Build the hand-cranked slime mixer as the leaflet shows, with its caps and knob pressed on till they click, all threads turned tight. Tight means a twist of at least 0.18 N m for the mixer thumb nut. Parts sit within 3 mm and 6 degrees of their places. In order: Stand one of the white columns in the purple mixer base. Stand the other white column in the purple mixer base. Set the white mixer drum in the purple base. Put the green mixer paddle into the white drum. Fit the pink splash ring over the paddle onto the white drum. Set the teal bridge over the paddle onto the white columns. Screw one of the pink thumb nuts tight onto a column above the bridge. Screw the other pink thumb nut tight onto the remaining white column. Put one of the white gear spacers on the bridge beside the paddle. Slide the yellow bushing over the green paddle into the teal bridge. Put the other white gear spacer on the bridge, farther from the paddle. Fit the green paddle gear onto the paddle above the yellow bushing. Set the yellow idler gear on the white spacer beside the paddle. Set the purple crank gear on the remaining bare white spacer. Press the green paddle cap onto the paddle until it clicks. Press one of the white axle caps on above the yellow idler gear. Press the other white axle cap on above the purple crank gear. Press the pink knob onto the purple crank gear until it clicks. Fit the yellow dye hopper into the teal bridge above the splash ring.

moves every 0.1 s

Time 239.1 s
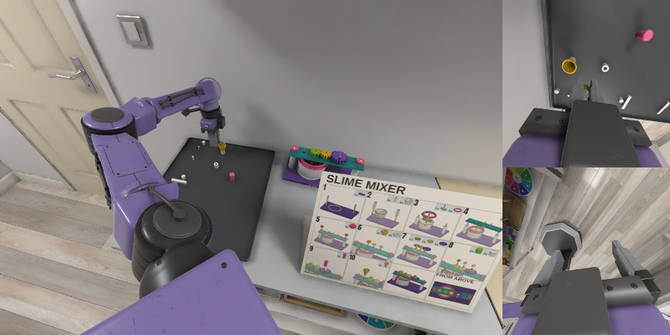C546 R614603192500600500554500416094e543506209 L464639417500600501477501403014e427569343 E558546

L570484486
L569485486500501500500
L569485485500502500500
L569484485
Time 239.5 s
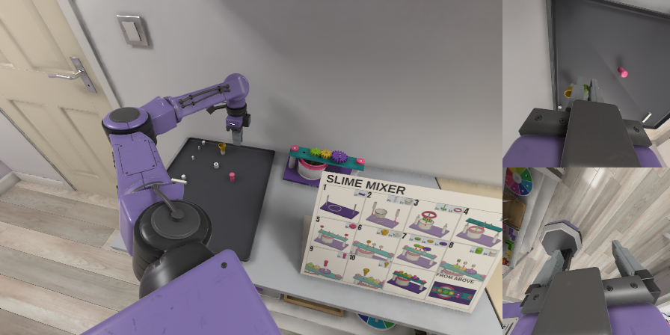C546 R614603192500600500554500416094e543506209 L487634413499600500476500403014e434572348 E558546

L569484485
L569484486500501499500
L569484486
L569484486500502499500e547513515
